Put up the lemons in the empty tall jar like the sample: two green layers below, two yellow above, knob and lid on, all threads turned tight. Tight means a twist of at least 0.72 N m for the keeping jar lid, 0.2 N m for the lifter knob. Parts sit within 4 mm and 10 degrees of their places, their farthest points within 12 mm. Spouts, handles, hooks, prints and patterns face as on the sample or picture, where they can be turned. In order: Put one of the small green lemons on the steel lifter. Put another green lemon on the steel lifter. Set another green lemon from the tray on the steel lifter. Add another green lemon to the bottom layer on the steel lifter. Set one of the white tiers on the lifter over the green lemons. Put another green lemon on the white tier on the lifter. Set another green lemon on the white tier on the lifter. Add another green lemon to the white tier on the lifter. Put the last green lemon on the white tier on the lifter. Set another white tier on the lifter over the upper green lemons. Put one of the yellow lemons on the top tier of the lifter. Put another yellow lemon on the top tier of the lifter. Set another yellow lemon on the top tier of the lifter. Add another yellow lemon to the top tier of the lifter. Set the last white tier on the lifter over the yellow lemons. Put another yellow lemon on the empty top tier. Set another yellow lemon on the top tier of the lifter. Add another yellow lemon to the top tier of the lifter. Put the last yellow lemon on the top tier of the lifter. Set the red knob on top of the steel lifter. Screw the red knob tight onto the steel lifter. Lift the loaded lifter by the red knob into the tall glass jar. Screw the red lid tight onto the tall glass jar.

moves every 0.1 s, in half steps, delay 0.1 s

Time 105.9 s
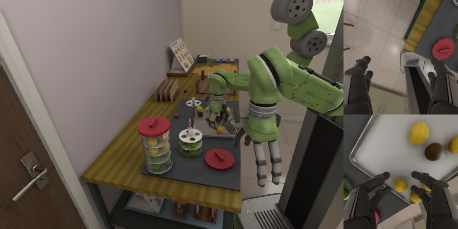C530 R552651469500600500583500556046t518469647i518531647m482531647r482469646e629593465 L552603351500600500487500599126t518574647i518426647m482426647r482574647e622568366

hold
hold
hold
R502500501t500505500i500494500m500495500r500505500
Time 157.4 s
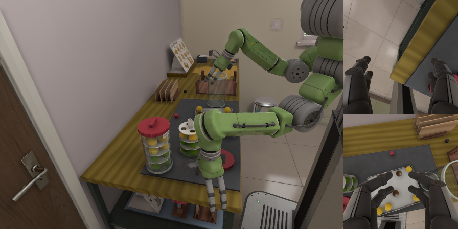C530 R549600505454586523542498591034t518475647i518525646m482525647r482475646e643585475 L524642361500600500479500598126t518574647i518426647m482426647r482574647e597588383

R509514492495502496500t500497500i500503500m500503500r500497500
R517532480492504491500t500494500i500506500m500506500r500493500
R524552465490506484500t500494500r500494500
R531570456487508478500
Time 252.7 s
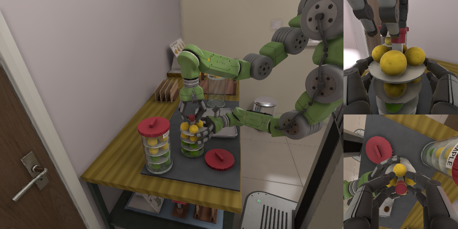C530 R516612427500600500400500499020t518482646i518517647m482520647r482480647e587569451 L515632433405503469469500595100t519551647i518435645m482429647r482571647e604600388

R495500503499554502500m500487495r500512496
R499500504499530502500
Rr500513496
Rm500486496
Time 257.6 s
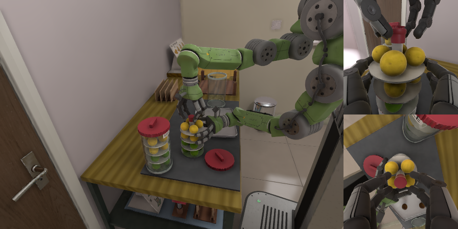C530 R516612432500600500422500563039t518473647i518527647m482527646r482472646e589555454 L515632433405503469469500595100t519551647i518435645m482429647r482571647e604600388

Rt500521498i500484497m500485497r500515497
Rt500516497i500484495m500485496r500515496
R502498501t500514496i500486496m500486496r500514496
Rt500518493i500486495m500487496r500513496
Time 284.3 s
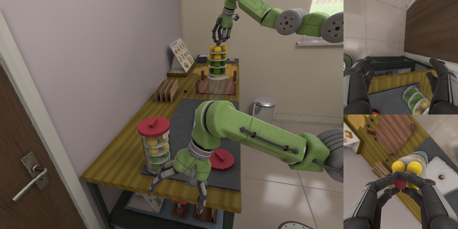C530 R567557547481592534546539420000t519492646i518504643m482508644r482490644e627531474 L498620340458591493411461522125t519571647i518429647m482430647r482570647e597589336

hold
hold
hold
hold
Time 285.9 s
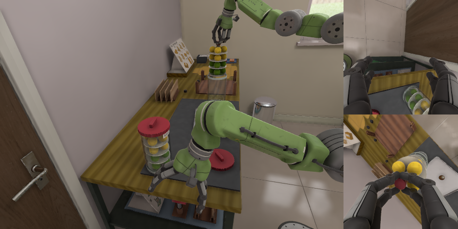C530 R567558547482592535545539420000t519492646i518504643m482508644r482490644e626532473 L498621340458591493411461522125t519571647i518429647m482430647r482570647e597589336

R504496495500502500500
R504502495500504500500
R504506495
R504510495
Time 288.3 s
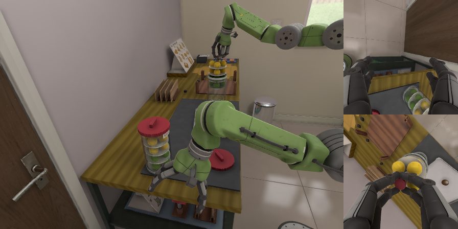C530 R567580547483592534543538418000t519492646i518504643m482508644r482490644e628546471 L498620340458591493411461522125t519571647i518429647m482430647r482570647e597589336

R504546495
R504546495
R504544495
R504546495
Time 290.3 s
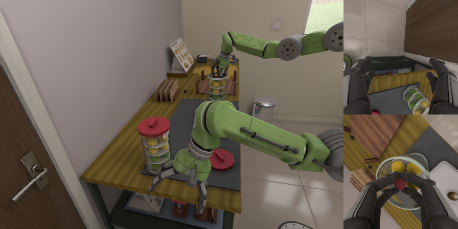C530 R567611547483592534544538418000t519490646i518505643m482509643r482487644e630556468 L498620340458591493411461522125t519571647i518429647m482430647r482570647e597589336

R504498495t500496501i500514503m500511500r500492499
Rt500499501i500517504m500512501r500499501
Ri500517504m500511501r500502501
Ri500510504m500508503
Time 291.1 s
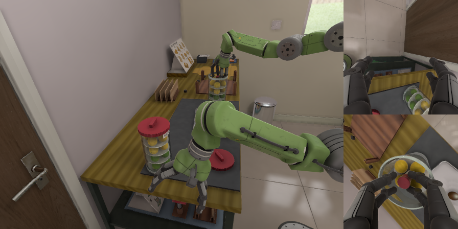C530 R567610547483592535544539419021t518485647i518522648m482518646r482483643e630556468 L498621340458591493411461522125t519571647i518429647m482430647r482570647e597589336

Ri499502501m501494500
hold
R504508495i500502500m500499500
R504506495497502500500i500501500m500501500
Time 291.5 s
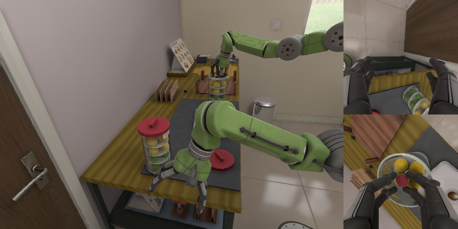C530 R567610547483592535544539419019t518485647i518520649m482511646r482484644e630556468 L498620340458591493411461522125t519571647i518429647m482430647r482570647e597589336

R504504495494502498500t500499500m500503500r500499500
R504502498493500496500t500498500i500503500m500504500r500498500
R504500498494500498500i500504500m500504500
R504496498494500498500t500498500r500499499
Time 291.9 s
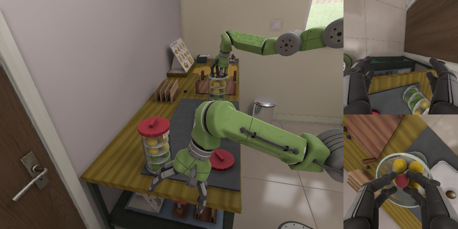C530 R567611547485594531544534417021t518484647i518520649m482512646r482483644e629552470 L498621340458591493411461522125t519571647i518429647m482430647r482570647e597589336

R504496495494500498500m500503500r500502499
R504496495r500503499
Rt500499500m500503501r500503501
Rm500504501r500503501
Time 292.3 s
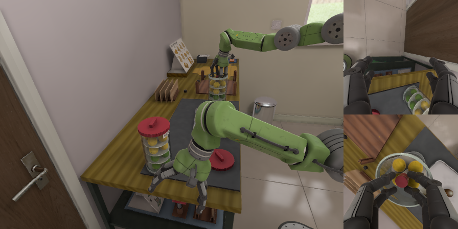C530 R567610547487595528544531416024t518482647i518522649m482515646r482485643e628546472 L498620340458591493411461522125t519571647i518429647m482430647r482570647e597589336

hold
R505498497m500504500
R509500495
R511500493
R511500493m500504501
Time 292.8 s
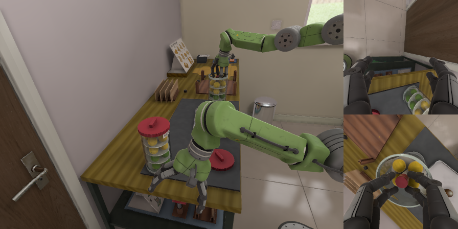C530 R567610547486595528544531416025t518481647i518522649m482517646r482487644e628547472 L498621340458591493411461522125t519571647i518429647m482430647r482570647e597589336

hold
Ri500502500
hold
Rt500512499i500502499m500501500r500513498
Rt500516497i500486497m500486497r500514496
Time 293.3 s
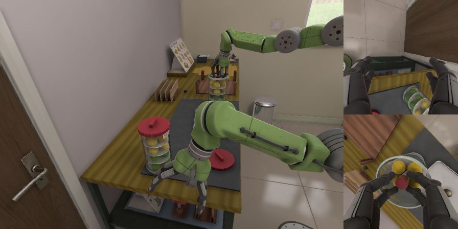C530 R568610547486595528544531416023t518481647i518520648m482519647r482487644e628549472 L498621340458591493411461522125t519571647i518429647m482430647r482570647e597589336

Ri500483495m500483494r500514496
Ri500484495r500516492
Rt500506497r500517490
Rt500509495i499492497m501491496r500517490
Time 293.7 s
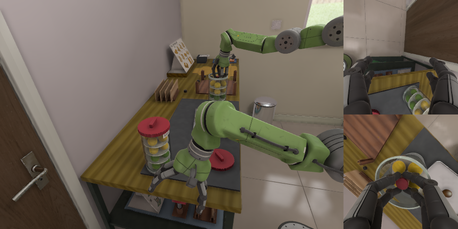C530 R568611546487595528544531416001t518494646i518511646m482511645r482495643e629550471 L498621340458591493411461522125t519571647i518429647m482430647r482570647e597589336

Rt500511494i499493497m501492497r500517490
Rt500512493i499493497m501492497r500517490
Rt500512494i499492497m501492497r500516490
Rm501491496r500516489
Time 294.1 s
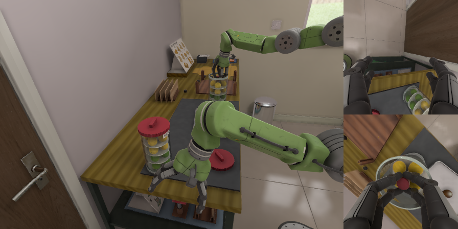C530 R568611547487595528544531416000t519497644i518512646m482512645r482498642e629550471 L498621340458591493411461522125t519571647i518429647m482430647r482570647e597589336

hold
hold
hold
R503492497500498500500
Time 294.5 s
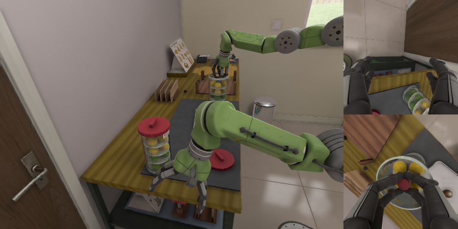C530 R568611547487595528544531416000t519499643i518513646m482512645r482499641e629549472 L498621340458591493411461522125t519571647i518429647m482430647r482570647e597589336

R501490498
R501494498
R503500497
R504502495
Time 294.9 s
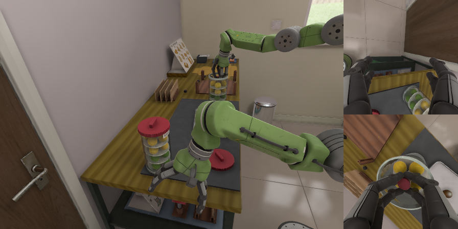C530 R567611547487595528545531416000t519500643i518513646m482513645r482500640e628548472 L498620340458591493411461522125t519571647i518429647m482430647r482570647e597589336

hold
hold
Rt500490503i500502501m500502500r500490505
Rt500477504i500504501m500504500r500482507
Rt500477504i500505502m500505500r500482507
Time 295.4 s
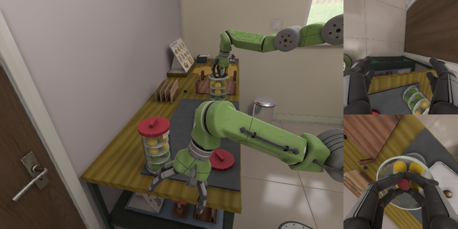C530 R567611547487595528545531416000t519498643i518513646m482513645r482499641e628548472 L498621340458591493411461522125t519571647i518429647m482430647r482570647e597589336

Rt500482502i500507502m500506500r500481506
Rt500501500i500504501m500504500r500494501
Rt500508499i500499499m500500501r500502498
Rt500510499i500497499m500497501r500507497
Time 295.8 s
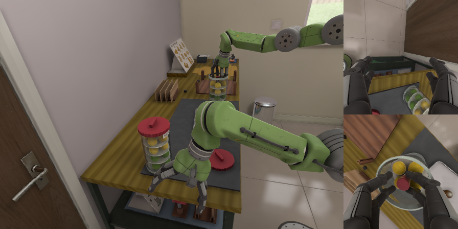C530 R567611547487595528545531416027t519476647i518519648m482517645r482479648e628548472 L498621340458591493411461522125t519571647i518429647m482430647r482570647e597589336

Rt500506499i500496499m500495501r500506498
Rm500495500
Rt500502500m500498500
Rm500499499
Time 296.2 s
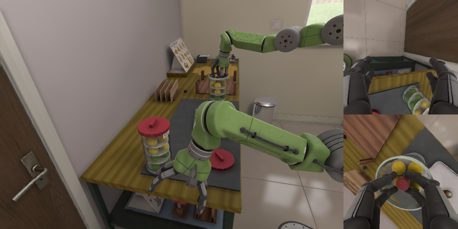C530 R567611547487595528545531416014t519486646i518515647m482513646r482486646e628548472 L498620340458591493411461522125t519571647i518429647m482430647r482570647e597589336

Rm500500498
Rm500501498
Rm500501499
R504496498m500501500
Ri500499500m500500501
R504498498i500498499
Rm500500502
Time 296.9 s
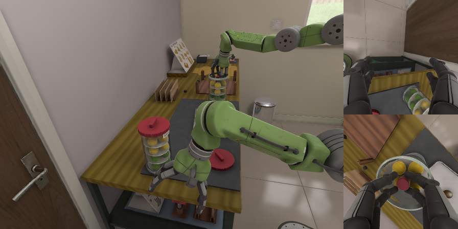C530 R567611547487595528545531416013t519487646i518515647m482514645r482486645e628548472 L498620340458591493411461522125t519571647i518429647m482430647r482570647e597589336

Ri500497499
Rm500500501
Rt500493500i500507500m500507501r500493501
R504496498t500491500i500511500m500511500r500491501
R503484497r500492501
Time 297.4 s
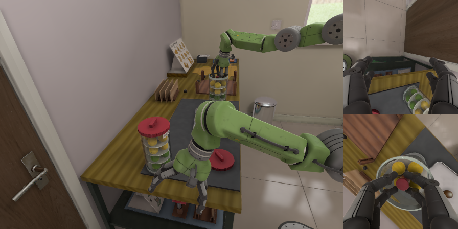C530 R567611547486595528545531416013t519486646i518515646m482515646r482485646e628547472 L498620340458591493411461522125t519571647i518429647m482430647r482570647e597589336

R504466495i500505500m500504500
R504450495i500501500
R505442497i500499500
R504442495500498500500
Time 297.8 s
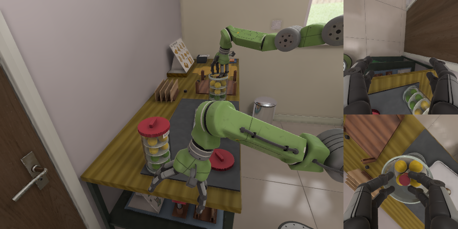C530 R567605547486595528545531416030t519478646i518524646m482524647r482478647e628547472 L498621340458591493411461522125t519571647i518429647m482430647r482570647e597589336

R503456490
R499474473500492497500
R494492448498484493500
R488506420498478490500
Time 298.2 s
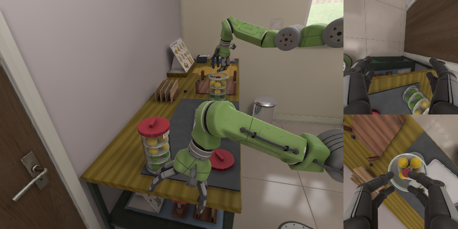C530 R567596545486595528548531418029t519478646i518523646m482523647r482478647e628547471 L498620340458591493411461522125t519571647i518429647m482430647r482570647e597589336

R482516399497472487500
R481526388497468485500
R482532384496466486500
R481536385496466486500
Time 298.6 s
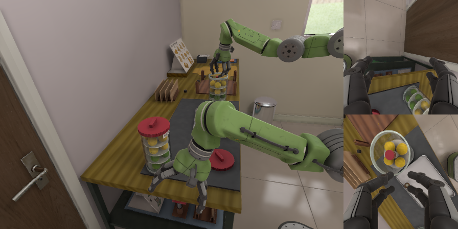C530 R563599524489597524566525429029t519478646i518523646m482523647r482478647e627557460 L498620340458591493411461522125t519571647i518429647m482430647r482570647e597589336

R481538388496464486500
R483540389495464488500
R483544389495462488500
R483546392495462488500
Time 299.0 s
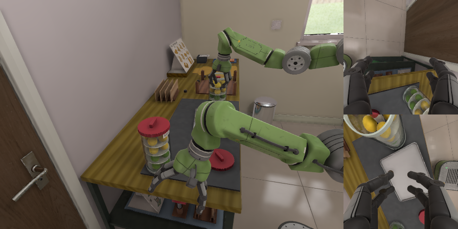C530 R559608499493598519584516449029t519478646i518523646m482523647r482478647e627566448 L498621340458591493411461522125t519571647i518429647m482430647r482570647e597589336

R484546391495462488500
R486546392493462489500e495526456 Le497498500
R485546393492462491500
R485548393494464492500
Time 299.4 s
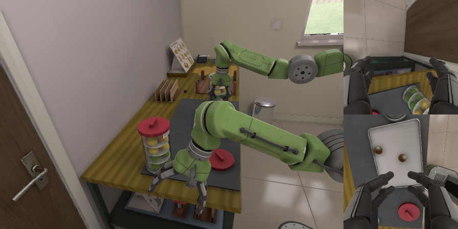C530 R555618476497599514597506475029t519478646i518523646m482523647r482478647e626572437 L498621340458591493411461522125t519571647i518429647m482430647r482570647e597589336

R485546393492464494500
R485544393492462494500
R485542393493462496500
R486542392493464496500
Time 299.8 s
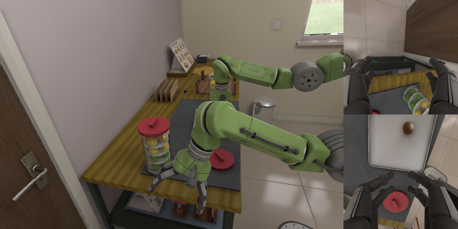C530 R551628452500600509600499503029t519478646i518523646m482523647r482478647e625575427 L498621340458591493411461522125t519571647i518429647m482430647r482570647e597589336

R484542391491466498500
R485538393492468501500
R487534400493470502500
R489528416493474502500
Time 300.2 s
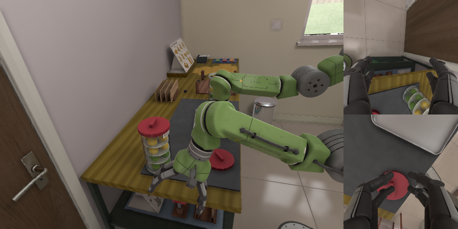C530 R547638428501600504595498530029t519478646i518523646m482523647r482478647e623576418 L498621340458591493411461522125t519571647i518429647m482430647r482570647e597589336

R493524442496480502500
R496514468496488502500
hold
R503498500
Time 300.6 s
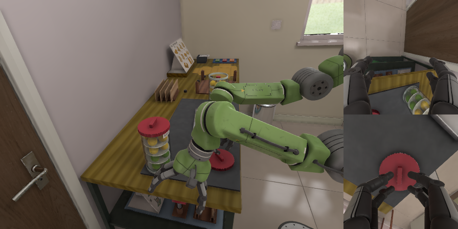C530 R544644413501600501590499544029t519478646i518523646m482523647r482478647e621576413 L498621340458591493411461522125t519571647i518429647m482430647r482570647e597589336

hold
hold
hold
hold
R503500503
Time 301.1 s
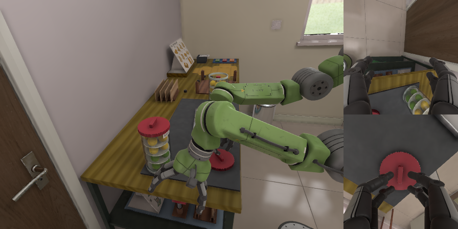C530 R544644413500600500590500544029t519478646i518523646m482523647r482478647e622576413 L498621340458591493411461522125t519571647i518429647m482430647r482570647e597589336

hold
hold
hold
R502518501e493484499 Le500488500
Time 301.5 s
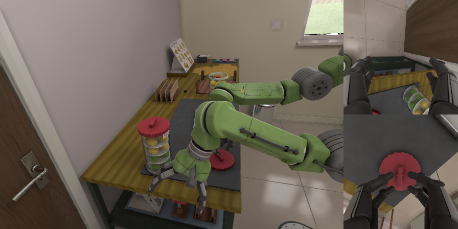C530 R544644414500600500590500544029t519478646i518523646m482523647r482478647e622576413 L498621340458591493411461522125t519571647i518429647m482430647r482570647e597589336

R500538500
R500544500
R503542500
R502522501
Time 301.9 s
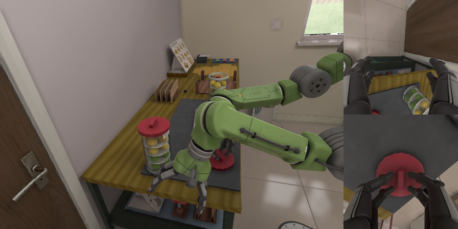C530 R544652414501600500590499544029t519478646i518523646m482523647r482478647e620574413 L498621340458591493411461522125t519571647i518429647m482430647r482570647e597588336

R503506500
hold
hold
R504498501t500502500i500498500m500497500r500503500
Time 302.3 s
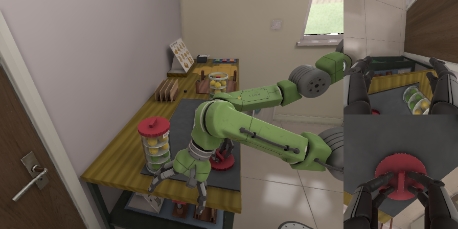C530 R543654413500600500590500544029t519478646i518523646m482523647r482478647e619574413 L498621340458591493411461522125t519571647i518429647m482430647r482570647e597588336

R504500501t500505500i500496500m500495500r500505500
Ri500496500m500495500
Rt500505500i500496500m500495500r500505500
Rt500504500i500496500m500495500r500505500
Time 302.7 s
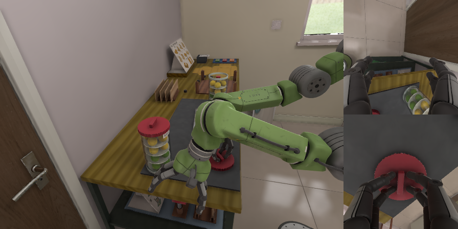C530 R544654414500600500590500544021t519482646i518520646m482519647r482482647e619574413 L498621340458591493411461522125t519571647i518429647m482430647r482570647e597588336

Rt500504500i500496500m500495500r500505500
Rt500504500i500496500m500495500r500505500
Rt500504500i500496500m500495500r500499500
Rt500504500i500501500m500495500r500499500
Rt500504500i500501500m500499500
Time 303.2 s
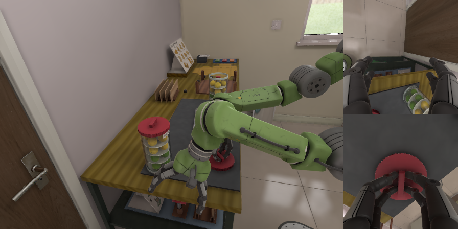C530 R544654414500600500590500544012t519488647i518516647m482513647r482485647e619574413 L498621340458591493411461522125t519571647i518429647m482430647r482570647e597588336

Rt500506497i500490496m500490496r500511496
Rt500519490i500471486m500472484r500530485
R503496500t499529481i500457472m500458470r500543471
R503490500t499531478i500455468m500455465r500545467
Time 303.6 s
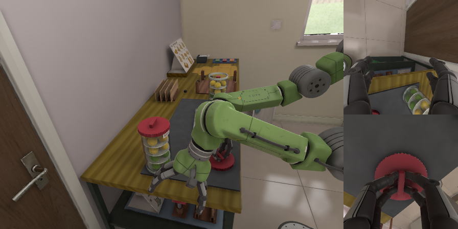C530 R544654414500600500590500544008t519490646i518514646m482511646r482487646e619574413 L498621340458591493411461522125t519571647i518429647m482430647r482570647e597588336

R503480500m500456466r500543468
R504470501t500530480
R504460501r500542469
R502452501
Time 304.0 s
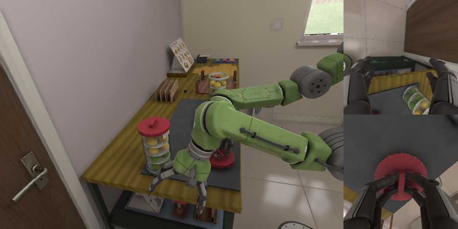C530 R544649413500600500590500544007t519491645i518514646m482511646r482489645e620574413 L498621340458591493411461522125t519571647i518429647m482430647r482570647e597588336

R502458501
R504470501
R503484500
R503494500
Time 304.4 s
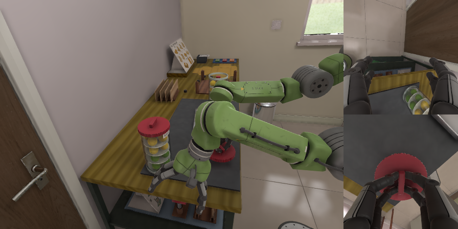C530 R544642414500600500590500544007t519491645i518514646m482511646r482489645e621574413 L498621340458591493411461522125t519571647i518429647m482430647r482570647e597588336

hold
hold
R516496516502504504500 L503478500
R530496536505508509500 L502456501
R551494558510514513500 L503428503
